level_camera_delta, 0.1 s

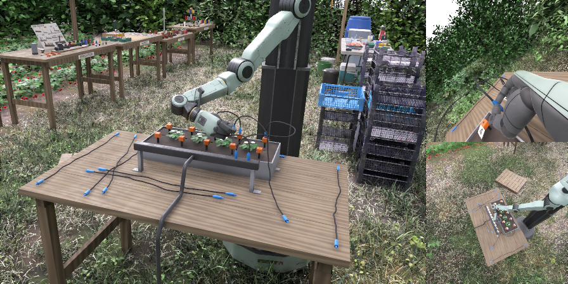R 107 536 1446, 90 40 19, 19 3 -98, 0, tips 24 44 128, 25 67 131, 8 54 76, -13 51 68. Base. Camera 1507, 1 38 93, 100 -3 0

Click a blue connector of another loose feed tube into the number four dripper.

R520513504500500500501t501523487i505478485m500500500r500500500 B500500500
